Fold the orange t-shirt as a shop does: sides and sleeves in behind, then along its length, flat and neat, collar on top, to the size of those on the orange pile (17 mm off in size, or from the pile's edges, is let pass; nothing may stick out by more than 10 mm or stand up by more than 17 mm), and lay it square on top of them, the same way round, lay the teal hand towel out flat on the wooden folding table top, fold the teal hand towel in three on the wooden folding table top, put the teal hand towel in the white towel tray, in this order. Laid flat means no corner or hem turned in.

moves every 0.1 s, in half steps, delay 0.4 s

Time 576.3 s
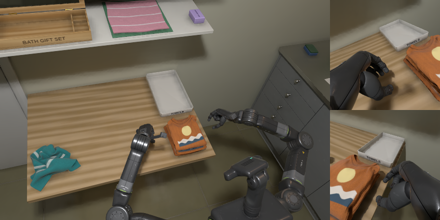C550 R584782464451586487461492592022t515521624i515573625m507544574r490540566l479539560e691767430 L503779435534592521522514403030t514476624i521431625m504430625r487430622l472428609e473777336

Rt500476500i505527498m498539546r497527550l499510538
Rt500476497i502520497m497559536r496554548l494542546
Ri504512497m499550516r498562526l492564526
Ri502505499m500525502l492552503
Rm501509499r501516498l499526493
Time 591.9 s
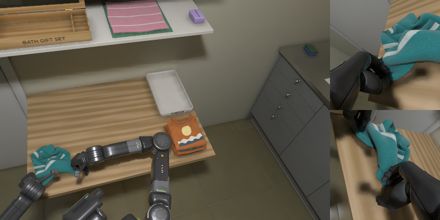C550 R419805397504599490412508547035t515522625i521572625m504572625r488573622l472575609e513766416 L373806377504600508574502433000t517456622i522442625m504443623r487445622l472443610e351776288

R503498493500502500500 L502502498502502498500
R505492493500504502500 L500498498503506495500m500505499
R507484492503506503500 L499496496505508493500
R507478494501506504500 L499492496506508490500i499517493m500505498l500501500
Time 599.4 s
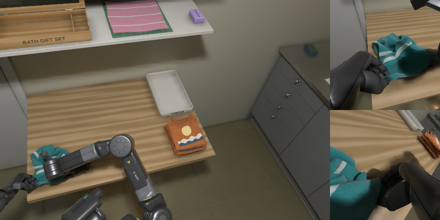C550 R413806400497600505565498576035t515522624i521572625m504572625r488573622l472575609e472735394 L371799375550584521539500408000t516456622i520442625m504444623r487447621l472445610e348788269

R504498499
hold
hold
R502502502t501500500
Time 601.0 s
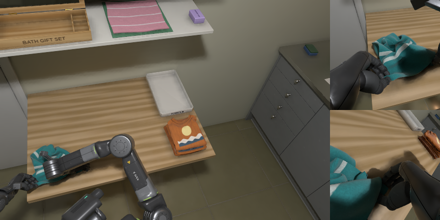C550 R413806400497600504565499576025t515529623i521568625m504569625r488567622l472569609e472735394 L371799375550584521539500408000t516456622i520442625m504444623r487447621l472445610e348788269

R502502500i500502501m500500501r500498500l500498500
R502504500t499493503r500497500l500497500
R502506500
Rt499493503
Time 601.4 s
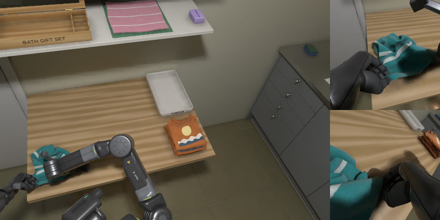C550 R413807400497600505565498576008t516540621i521562624m504564624r488563622l472565609e471736394 L371799375550584521539500408000t516456622i520442625m504444623r487447621l472445610e348788269

Rt499492502
R502504500t499491502i500501501m500501501r499502500l500502500
Rt499489502i500502501m500502501r499506500l500506500
Ri500502501r500507500l501507500
Rt500489502i500502500m500503500
Rt500488503
Rt500490503i500499500m500500501r500499500l500499500
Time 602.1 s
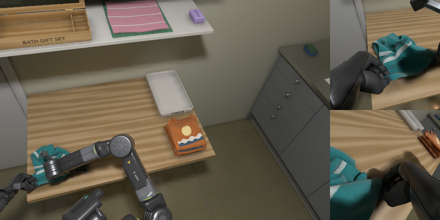C550 R413806400497600505565498576011t516538622i521564625m504564625r488560622l472562609e472736394 L371799375550584521539500408000t516456622i520442625m504444623r487447621l472445610e348788269

Rt500495502i500498500m500499500r500496500l500496500
R501504496t500502500i500495499m500498499r500494500l500494500
Rt500507498i500494498m500497498r500494500l500494500
Rt501510497i500493498m500496499
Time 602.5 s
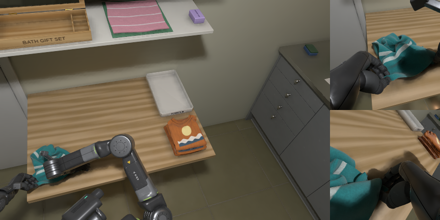C550 R414806401497600505565498576019t515533623i521566625m504567625r488567622l473569609e472736394 L371799375550584521539500408000t516456622i520442625m504444623r487447621l472445610e348788269

Rt501512496i500493498m500496499
R504502501t502514494i499492497m500496499
R504502501t502516494i499490497m500495499r500499500l500499500
Rt501514494i499491497
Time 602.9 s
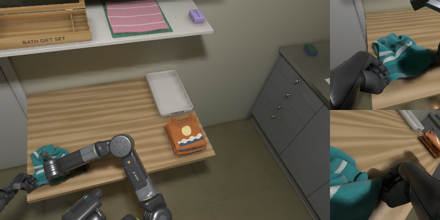C550 R413806400497600505565499576010t516537622i521561624m504564624r488561622l473562609e472736394 L371799375550584521539500408000t516456622i520442625m504444623r487447621l472445610e348788269

R504504499t501512496i500491498r500498500l500498500
Rt501509497i500492498m500498500r500497500l500497500
Rt500504499i500494499m500499500
Rr500498500l500498500
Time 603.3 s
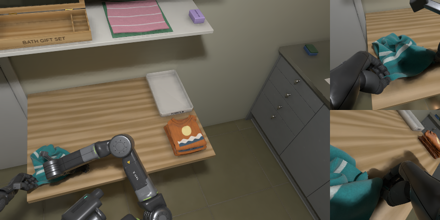C550 R413807400497600505565498576002t516543621i520559624m504559623r488559622l473561609e471736394 L371799375550584521539500408000t516456622i520442625m504444623r487447621l472445610e348788269

R502506500t500503499m500499500
Rt501508497i500492497m500498499
Rt501515494i500489496m500496499
R502504500t502520491i499486495m500495498
Rt502521490i499485494m501495498
Rm501494498r500499500l500499500
Rt503521490i499484494
Rr500499500l500499500
Ri499483494r500499500l500499500
Rt502522490m500494498r500499500
Rm500493497r500499500l500499500
Rt502523489i499482493r500499500l500499500
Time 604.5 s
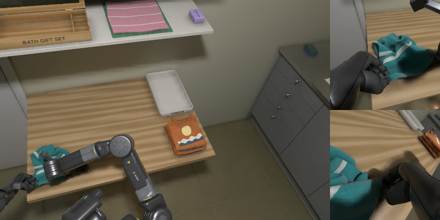C550 R413807400497600505565498576000t516543621i521559625m504557624r488555622l472557609e471736394 L371799375550584521539500408000t516456622i520442625m504444623r487447621l472445610e348788269

Rr500498500l500499500
Rm500493497
Ri497482493
Rl500499500
hold
hold
hold
Rm501492497
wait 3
Ri499481493
hold
hold
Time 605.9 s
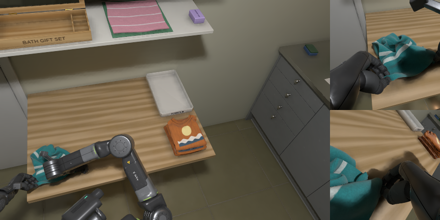C550 R413806400497600505565498576000t516544622i521559626m504557625r488552622l472554609e471736394 L371799375550584521539500408000t516456622i520442625m504444623r487447621l472445610e348788269

Rt502524488r500499500
R502506500l501499500
R502506500500500500500
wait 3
R502500500498496500500 L504494501
R504494499498492500500 L504492501500500502500
R504488501498488500500 L504488501501500504500
R506482501500488502500 L504486501501500504500
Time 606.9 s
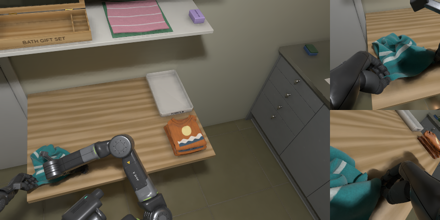C550 R413806400497600506565498576000t516544622i524558626m504556625r488551622l473553609e471736394 L371799375550584521539500408000t516456622i520442625m504444623r487447621l472445610e348788269

R506478501500486502500 L506484501499500504500
R506476501500486502500 L506484501499500506500
R506476501498484500500m501492496 L507484503
R507474503498484502500 L507484503501500506500
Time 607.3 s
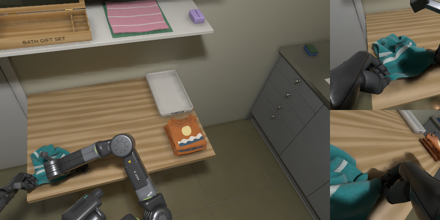C550 R414805400497600504561498580000t516545622i525557626m504556625r488551622l473553609e473735394 L371798375549585521539500408000t516456622i520442625m504444623r487447621l472445610e348787269

R509472504500482502500 L507480505
R509470504500482502500 L507478505499500506500
R511470504500482500500 L507476505499500506500
R511468504500480502500m500492497 L510478506499500506500
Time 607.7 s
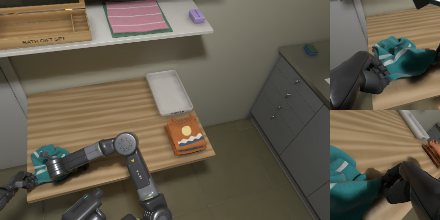C550 R414801401496600504553499585000t516545622i525557626m504556625r488551622l473553609e476732395 L372796376546586521539501408000t516456622i520442625m504444623r487447621l472445610e347785271

R511468506500474502500 L510474506502500508500
R511466506502468502500 L510472508502500510500
R514464509504464501500i495482492 L512468508503500512500
R515464511506462501500 L512466510501500512500
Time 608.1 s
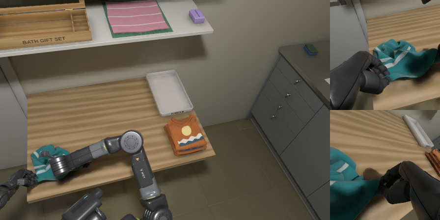C550 R416796401495600503542499591000t516545622i525558626m504556625r488551622l473553609e481730396 L373792377543588521539503408000t516456622i520441625m504444623r487447621l472445610e348783273

R516464515506462501500 L515464511501500512500
R516464517504460501500i499481492e557494510 L513462512501498512500
R518462519504460501500 L513462512503498512500
R518462517504462501500i498481492 L513462512503500512500
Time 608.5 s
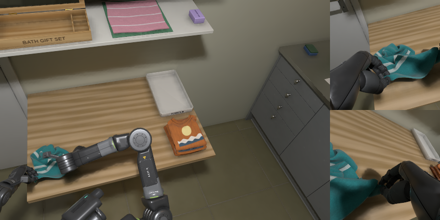C550 R418789403493600504521498598000t515545622i522558626m504555625r488551622l473553609e490727397 L374787378537590522539507408000t516456622i520441625m504444623r487447621l472445610e348780275

R518462517506462501500 L513464512503500512500
R516464517506462501500r500499500e555522519 L513464512503500512500
R516464517507464503500e555534525 L510464510503498512500
R516464517507466505500 L512466510503498512500
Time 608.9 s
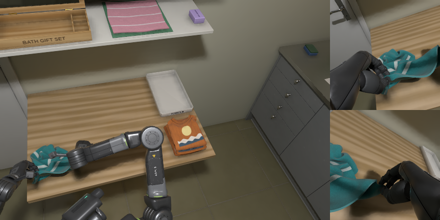C550 R421782406491599505495494600000t515545622i524557626m504556625r488551622l473553609e501726399 L376780381530593523539510409000t516456622i520441625m504444623r487447621l472445610e349775280

R516466517508468507500 L512468510503498512500
R514466515508470507500 L512470508503498512500
R513468514507472505500 L510470506503498512500
R514468515507472505500 L508470507502498510500e506476511
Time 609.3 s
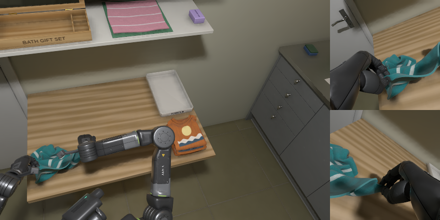C550 R423776410489599507471490595000t514545622i521558626m504555625r488550622l473553609e512729403 L377773383522594525539515409000t516456622i520441625m504444624r487447621l472445610e350771284

R514472515506472507500 L508472507502498510500e509472512
R511474514506474507500 L508474507502498510500
R511474512505476505500 L509476504502498510500
R511476512507478505500 L507478505502500508500
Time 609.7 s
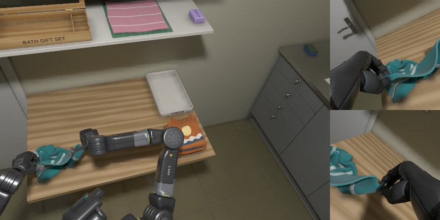C550 R425769413484598509453484587000t514545622i521558626m504555625r488550622l473553609e522734405 L379768385515595526539519410000t516455622i520441625m504444624r487447621l472445610e351766287

R509476512505478505500 L507478505504500507500
R508478510505480505500 L505480503504500507500
R508480509505482503500 L506482501502498508500
R508482509505486503500 L504484501501498506500
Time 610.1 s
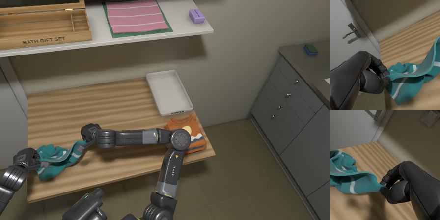C550 R427765416479597509439479577000t515545622i521558626m504555625r488550622l473553609e530738405 L380763387508596527538522410000t516455622i520441625m504444624r487447621l472445610e353761289

R505488505502490502500 L504488501
R502494502
hold
hold
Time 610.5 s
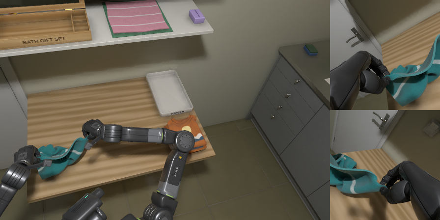C550 R429761419475596510430475567000t515545622i521558626m504555625r488550622l473553609e534741406 L381760388503596529538525411000t516455622i520441625m504444624r487447621l472445610e354759291

hold
hold
R497498495
R496498493
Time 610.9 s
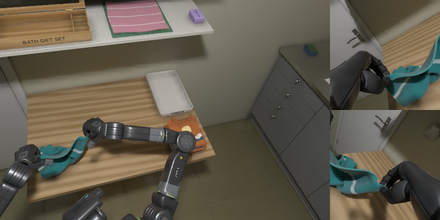C550 R429760420474596509428474565000t515545622i521558626m504555625r488550622l473553609e536742406 L381759388503596529538526411000t516455622i520441625m504444624r487447621l472445610e355758292

hold
hold
hold
hold
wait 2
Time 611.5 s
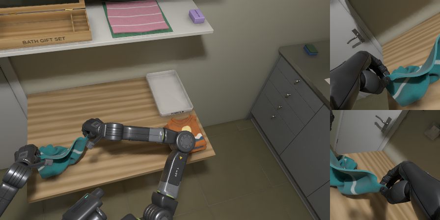C550 R429760419474596509428474565000t515545622i521558626m504555625r488550622l473553609e535742406 L381759388503596529538526411000t516455622i520441625m504444624r487447621l472445610e355758292

R502488500 L500490498500500502500
R505478503502500500500 L500480498499500504500
R505468505504500499500e493502504 L499472496499500506500
R508466509506500499500e491502504 L501468496499500506500
R508464509506500499500 L501466496499500506500
R508460510506502499500 L500462498500500508500i500518493
R508458509506502499500 L500460498500500508500
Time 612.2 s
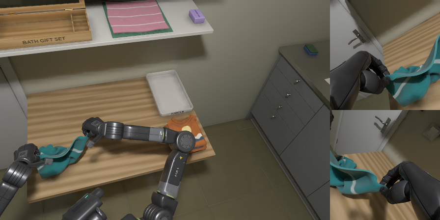C550 R429758420474596510428474565000t515545622i521558626m504555625r488550622l473553609e535742406 L381757388501596529537526411000t516455622i520441625m504444624r487447621l472445610e355757292

R508458509506500499500 L500460498500500508500
R508460509506500499500 L501462496500500508500
R506462509506500501500e489502504 L501466496502500508500
R506466507e487504505 L501470496501500506500
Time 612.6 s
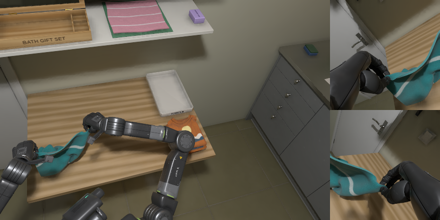C550 R431751422475596514429472564000t515545622i521558626m504555625r488550622l473553609e534741406 L381751388497596528536528411000t516455622i520441625m504444624r487447621l472445610e357752293

R505474505504500499500 L499476496501498504500
R504484501 L500484498
L500490498500500502500
hold
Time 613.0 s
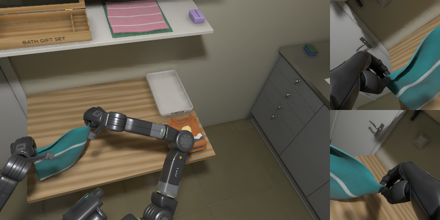C550 R432744424475595517428470563000t515545622i521558626m504555625r488550622l473553609e533739405 L381744388492596528534530411000t517455622i521441625m504444624r487447621l472445610e359748295

R500498498
hold
hold
hold
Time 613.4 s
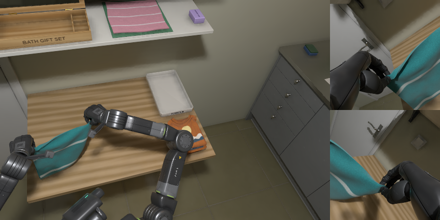C550 R433742425476595518428470563000t515545622i521558626m504555625r488550622l473553609e532740406 L381742388490595528535530411000t517455622i521441625m504444624r487447621l472445610e360746295

hold
R501490496 L501492496
R503480493e495496503 L503480493e505492503
R503466493502500502500e493486504 L505466493e509484504
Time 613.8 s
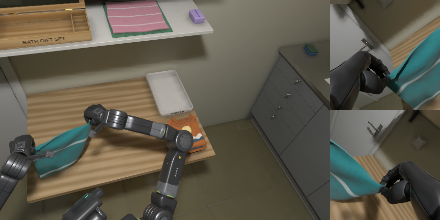C550 R433742425476595518428470563000t515545622i521558626m504555625r488550622l473553609e532740406 L381742388490595528534530411000t517455622i521441625m504444624r487447621l472445610e360746295

R505456493e494474499 L505456493502500502500e513476503
R503450493e493466497 L503452493e515472503
R501444496e492458493 L501446494e519466502
R499438496e492452491 L501438496e523456501
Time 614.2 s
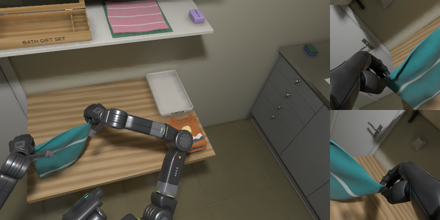C550 R433740425476595519428470563000t515545622i521558626m504555625r488550622l473553609e532739406 L381739388490595528534530411000t517455622i521441625m504444624r487447621l472445610e360745296

R501444496e496452491 L499444496e520456500
R501446496e498452490 L500446498e520456498
R500450498e500452490 L500450498e518458496
R500450498e500452490 L500450498e518456496
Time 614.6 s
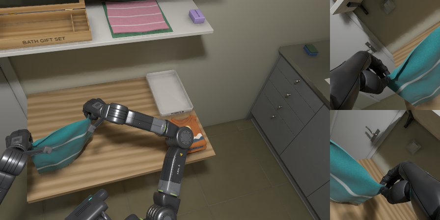C550 R433729424475595519429469563000t515545622i521558626m504555625r488550622l473553609e531733405 L382729387489595529534531411000t517455622i521441625m504444624r487447621l472445610e363739296

R500450498e500452490 L500452498e518456496
R499448496e500450490 L500450498e518456496
R500448498e500450490 L500450498e518456496
R498450498e500450490 L499450496e518454496
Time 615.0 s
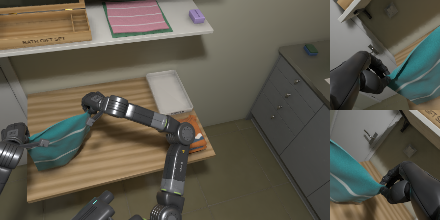C550 R434719424475595519429469563000t515545622i521558626m504555625r488550622l473553609e531723403 L382719387489595529534531411000t517455622i521441625m504444624r487447621l472445610e367730295

R498450498e498450490 L498448498e518454496
R498446498e498450490 L498446498e518452498
R500446498e498452490 L500448498e516454499
R500452498e496456493 L500454498e514458499
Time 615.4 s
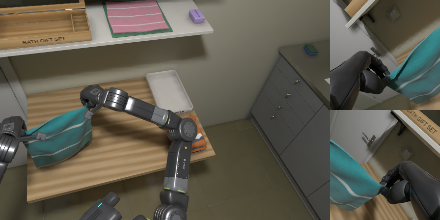C550 R434710424475595519429469563000t515545622i521558626m504555625r488550622l473553609e531713401 L382710387489595529534531411000t517455622i521441625m504444624r487447621l472445610e371722294

R500456498e498458492 L500458498e514462499
R498458498e499460494 L498458498e513462501
R500456498e496456493 L497456497e513460501
R500458498e497460495 L499458496500500500500e513464501
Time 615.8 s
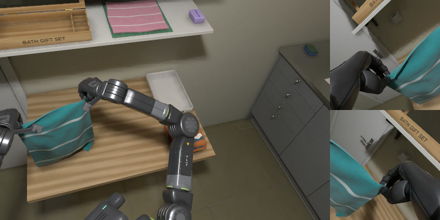C550 R433701425475595519429469563000t515545622i521558626m504555625r488550622l473553609e530703399 L381701387490595529534531411000t517455622i521441625m504444624r487447621l472445610e374712294

R499458496e497460495 L499460496e513464503
R497458497500500500500e495462495 L500458498e513464503
R498460498e495464497 L500460498e511466504
R500458498e495464497 L498460498e511466504
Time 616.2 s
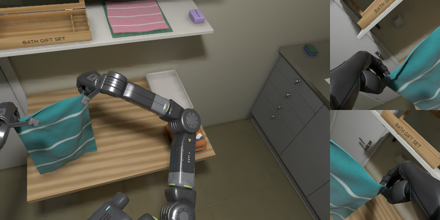C550 R433692425475595519429469563000t515545622i521558626m504555625r488550622l473553609e530695397 L381692388489595529534531411000t517455622i521441625m504444624r487447621l472445610e377705294

R500460498e496464499 L498460498e511468506
R500466498e498466498 L499468496e508474507
R500476498500500500500e498474500 L499476496500500500500e508482507
R499486496e496488501 L500488498e504494507
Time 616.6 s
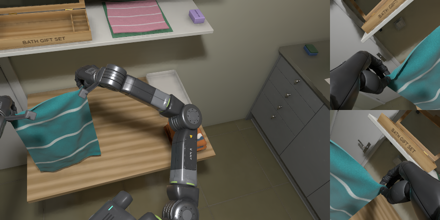C550 R433685425476595519429469563000t515545622i521558626m504555625r488550622l473553609e530688396 L381685388490595529534530411000t517455622i521441625m504444624r487447621l472445610e379698294

R499494496 Le506502509
hold
R499494496500500500500 L499496496500500500500
R501494496 L501494494
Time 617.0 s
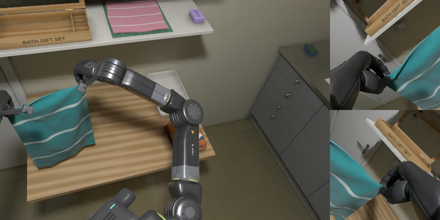C550 R433679426476595519429469563000t515545622i521558626m504555625r488550622l473553609e530681396 L381679388490595528534530411000t517455622i521441625m504444624r487447621l472445610e380693295

hold
hold
hold
hold
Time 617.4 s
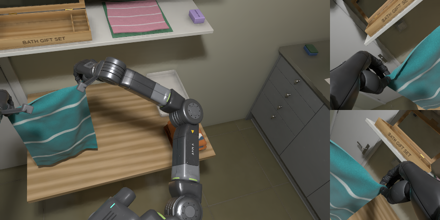C550 R433679426476595519429470563000t515545622i521558626m504555625r488550622l473553609e529681396 L381680388490595528534530411000t517455622i521441625m504444624r487447621l472445610e381693296

hold
hold
hold
hold
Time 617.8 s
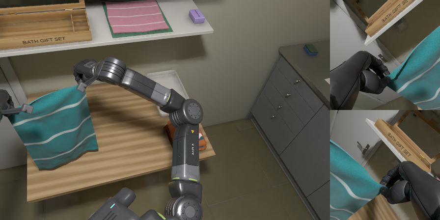C550 R433679426476595519429470563000t515545622i521558626m504555625r488550622l473553609e529681396 L381679388490595528534530411000t517455622i521441625m504444624r487447621l472445610e381693296

hold
hold
L499498496
hold
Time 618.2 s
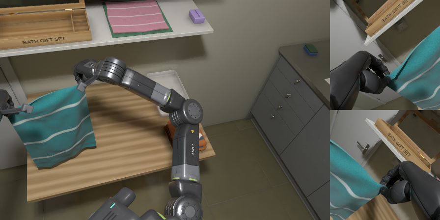C550 R433679426476595519429470563000t515545622i521558626m504555625r488550622l473553609e529681396 L381679388490595528534530411000t517455622i521441625m504444624r487447621l472445610e381693296

hold
hold
hold
hold
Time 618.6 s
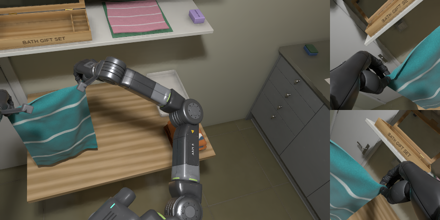C550 R433679426476595519429470563000t515545622i521558626m504555625r488550622l473553609e529681396 L381679388490595528534530411000t517455622i521441625m504444624r487447621l472445610e381693296

hold
hold
hold
hold
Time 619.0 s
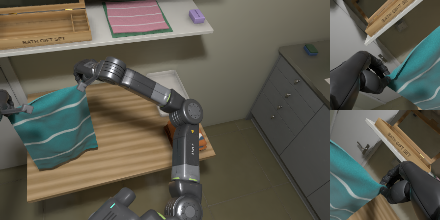C550 R433679426476595519429470563000t515545622i521558626m504555625r488550622l473553609e529681396 L381679388490595528534530411000t517455622i521441625m504444624r487447621l472445610e381693296

hold
hold
hold
hold
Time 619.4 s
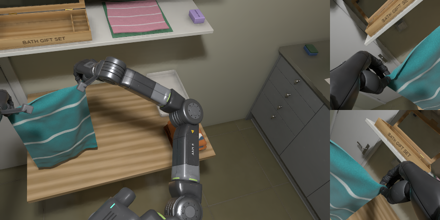C550 R433679426476595519429470563000t515545622i521558626m504555625r488550622l473553609e529681396 L381679388490595528534530411000t517455622i521441625m504444624r487447621l472445610e381693296

hold
hold
hold
hold
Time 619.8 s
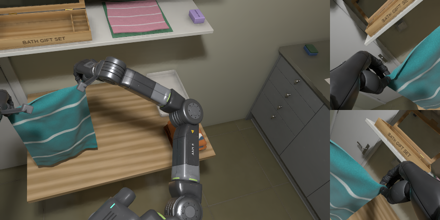C550 R433679426476595519429470563000t515545622i521558626m504555625r488550622l473553609e529681396 L381679388490595528534530411000t517455622i521441625m504444624r487447621l472445610e381693296

hold
R501498494 L501498494
R501498484 L502498483
R504498472500500498500 L505498468500498498500
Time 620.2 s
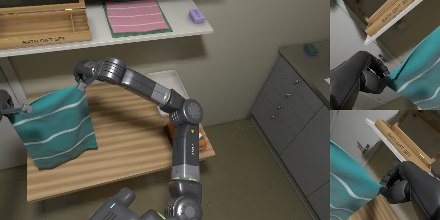C550 R433679426476595519429470563000t515545622i521558626m504555625r488550622l473553609e529681396 L381679388490595528534530411000t517455622i521441625m504444624r487447621l472445610e381693296

R506496460 L506500454498498498500
R506496452498498498500 L509500447498498498500
R507496445 L512502442498498498500
R508496443498498498500 L513502438498498498500
R508496441 L512502434498496498500
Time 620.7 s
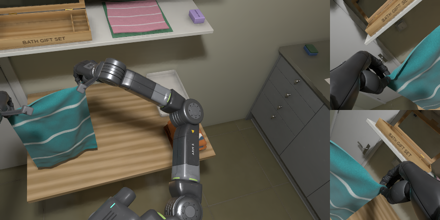C550 R433679424476595518428470563000t515545622i521558626m504555625r488550622l473553609e530681396 L381679386490595528535530411000t517455622i521441625m504444624r487447621l472445610e380694294

R507496439497498497500 L514502432
R509496437497496497500 L513502430496496499500
R508496435 L513502428e480500465
R508498435 L515502427496496499500e475486452
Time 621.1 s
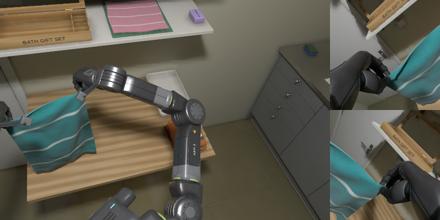C550 R434679414476596517428471563000t515545622i521558626m504555625r488550622l473553609e531680396 L383680376490596527536528411000t517455622i521441625m504444624r487447621l472445610e376697290

R509498437498498498500 L515502429e472478437
R509498439497498497500 L514502432496498499500e473476434
R510494441497498497500 L512500434498498498500e478476437
R509498445 L512502440498498498500e483476440
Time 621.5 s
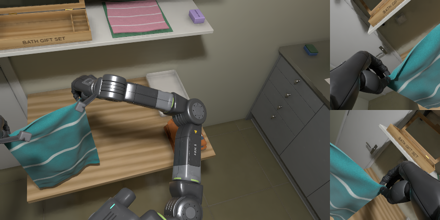C550 R436679404478596516426473562000t515545622i521558626m504555625r488550622l473553609e532678395 L386681364490596525538527412000t517455622i521441625m504444624r487447621l472445610e372698283

R508498451498498498500 L511502446498498498500e489474447
R507498458 L510500453496498499500e491474451
R506496464500498498500 L510498459498498498500e493482460
R503498477 L507498474e497490478
